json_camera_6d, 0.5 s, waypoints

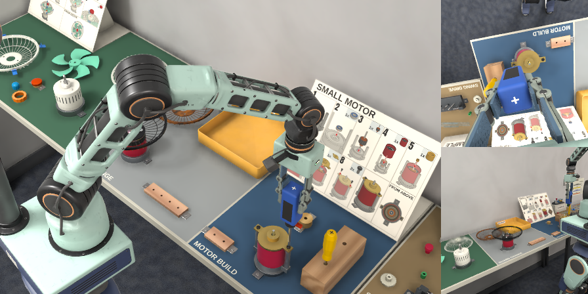R 169 122 1478, 0 72 69, -79 -42 44, 41. Base. Camera 1418, -1 -72 -70
{"arm": {"position": [0.169, 0.122, 1.478], "rotation": [-0.613, 0.548, -0.569, -0.790, -0.425, 0.442], "gripper": 0.041}, "base": [0.000, 0.000, 0.000]}

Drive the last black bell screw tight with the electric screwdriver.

{"arm": {"position": [0.170, 0.131, 1.487], "rotation": [-0.615, 0.545, -0.570, -0.789, -0.427, 0.442], "gripper": 0.032}, "base": [0.000, 0.000, 0.000]}
